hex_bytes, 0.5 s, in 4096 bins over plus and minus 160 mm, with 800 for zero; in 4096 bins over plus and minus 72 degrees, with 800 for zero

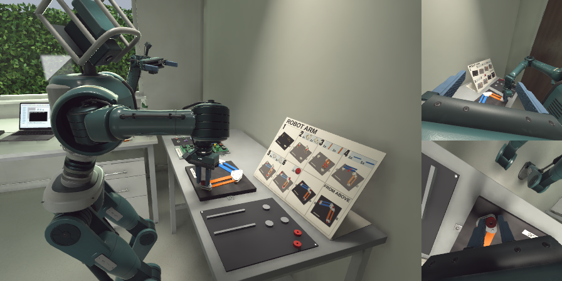R -20 472 792, 0 100 0, -88 0 47, 28. L -206 70 1131, 80 7 -60, -60 12 -79, 110. Base. Camera 523, 1 36 93, 100 -2 0

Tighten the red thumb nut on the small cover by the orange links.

8037FD8017FE7FD7F8FFF800800800800800800000800800800
